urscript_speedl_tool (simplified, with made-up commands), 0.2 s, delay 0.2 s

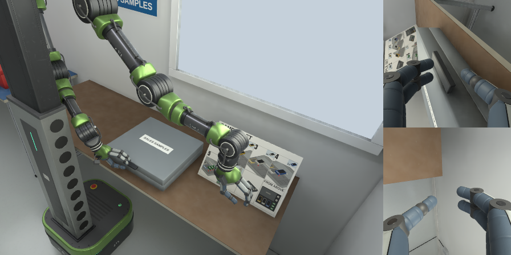R 235 722 578, 50 82 -28, 72 -57 -39, 30, tips 0 -24 146, 12 23 147, -12 23 147. L -247 907 903, 88 45 -16, -43 89 16, 40, tips 0 29 145, 12 -28 147, -12 -28 147. Base. Camera 982, 5 59 81, 100 -9 0

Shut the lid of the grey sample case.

right: speedl(in_tool([0.000, 0.000, 0.000, 0.00, 0.00, 0.00]), a=5)
right: rq_move(195)
right: set_thumb([0.000, 0.000, 0.000])
right: set_index([0.000, 0.000, 0.000])
right: set_middle([0.000, 0.000, 0.000])
left: speedl(in_tool([-0.033, -0.002, -0.105, -0.06, 0.23, 0.14]), a=5)
left: rq_move(151)
left: set_thumb([0.000, 0.014, 0.000])
left: set_index([0.000, -0.011, 0.000])
left: set_middle([0.000, -0.006, 0.000])
set_base([0.000, 0.000, 0.00])
